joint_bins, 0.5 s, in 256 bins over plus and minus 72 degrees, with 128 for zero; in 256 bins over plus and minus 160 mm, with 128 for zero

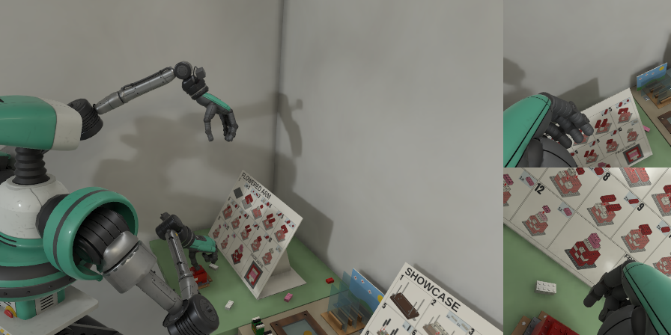R joints 24 39 -43 124 0 -96 76, 451 -176 70, 10 -2 -99, 87 -48 10, 25, tips 14 19 124, 15 75 125, 6 43 74, -10 40 66, -22 39 60. L joints 125 -11 -81 36 111 -79 26, 507 -196 501, -27 -22 -94, -82 57 10, 45, tips 15 -17 124, 21 -77 125, 4 -77 125, -13 -77 122, -28 -80 109. Torso joints 268. Base. Camera -427 -862 878, 79 47 -38, 52 -85 3

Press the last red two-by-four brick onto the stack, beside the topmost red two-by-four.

130 127 129 131 129 124 126 69 129 128 129 128 128 128 128 128 128 128 128 128 128 128 128 128 130 128 131 128 128 129 120 128 128 128 128 128 128 128 128 128 128 128 128 128 128 128 128 128 128 128
